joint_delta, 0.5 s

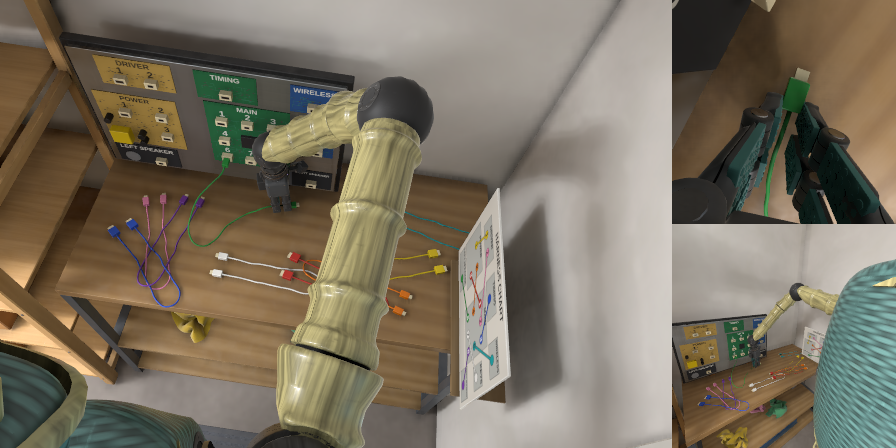R joints 104 29 28 87 -71 -42 136, 791 -314 797, 0 -10 -100, -100 6 0, 15. Torso joints 761. Camera 33 -214 1954, 49 -17 -85, -21 -98 8

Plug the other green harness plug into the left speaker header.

R575479491644434514540486
